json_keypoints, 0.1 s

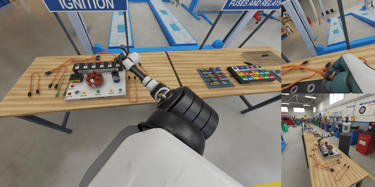R 622 -495 128, 71 40 -57, 50 -87 1, 0, tips 15 38 124, 16 59 126, 6 44 74, -10 40 66, -22 39 59. Base. Head -52 55. Camera 51 -62 640, 32 -45 -83, -79 -61 3
{"arm": {"points": [536.4, -543.1, 197.2, 617.1, -485.9, 128.4, 627.0, -503.3, 128.5], "thumb": [15.2, 38.4, 124.3], "index": [15.6, 59.4, 125.8], "middle": [6.5, 44.0, 74.3], "ring": [-9.7, 40.2, 65.9], "little": [-21.6, 38.9, 59.5]}, "base": [0.0, 0.0, 0.000], "head": [-0.913, 0.961]}

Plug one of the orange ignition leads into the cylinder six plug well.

{"arm": {"points": [536.8, -543.3, 196.6, 617.4, -486.0, 127.8, 627.5, -503.6, 127.9], "thumb": [17.3, 56.4, 117.1], "index": [19.7, 38.7, 117.6], "middle": [6.5, 44.0, 71.4], "ring": [-9.7, 40.2, 62.9], "little": [-20.5, 40.0, 56.2]}, "base": [0.1, 0.1, 0.001]}
